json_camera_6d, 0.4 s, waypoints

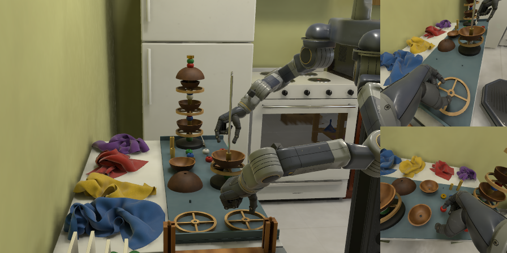R 140 51 1594, -10 98 -15, -98 -7 19, 27, tips 15 18 124, 15 76 126, 6 44 74, -10 40 66, -22 39 60. L 148 222 1149, 26 78 57, 78 18 -60, 22, tips 15 -21 124, 15 -72 125, 6 -43 74, -10 -40 66, -21 -39 59. Base. Camera 601, 1 -96 -28
{"right": {"position": [0.140, 0.051, 1.594], "rotation": [-0.174, -0.165, -0.971, -0.980, -0.067, 0.187], "gripper": 0.027, "thumb": [0.015, 0.018, 0.124], "index": [0.015, 0.076, 0.126], "middle": [0.006, 0.044, 0.074], "ring": [-0.010, 0.040, 0.066], "little": [-0.022, 0.039, 0.060]}, "left": {"position": [0.148, 0.222, 1.149], "rotation": [0.575, -0.598, 0.559, 0.777, 0.183, -0.602], "gripper": 0.022, "thumb": [0.015, -0.021, 0.124], "index": [0.015, -0.072, 0.125], "middle": [0.006, -0.043, 0.074], "ring": [-0.010, -0.040, 0.066], "little": [-0.021, -0.039, 0.059]}, "base": [0.000, 0.000, 0.000]}

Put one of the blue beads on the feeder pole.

{"right": {"position": [0.148, 0.064, 1.684], "rotation": [-0.323, -0.173, -0.930, -0.932, -0.110, 0.345], "gripper": 0.027, "thumb": [0.015, 0.018, 0.124], "index": [0.015, 0.076, 0.125], "middle": [0.006, 0.043, 0.074], "ring": [-0.010, 0.040, 0.066], "little": [-0.021, 0.039, 0.060]}, "left": {"position": [0.148, 0.221, 1.149], "rotation": [0.575, -0.598, 0.559, 0.777, 0.183, -0.603], "gripper": 0.022, "thumb": [0.015, -0.021, 0.125], "index": [0.015, -0.073, 0.125], "middle": [0.006, -0.044, 0.075], "ring": [-0.010, -0.040, 0.066], "little": [-0.022, -0.040, 0.059]}, "base": [0.000, 0.000, 0.000]}
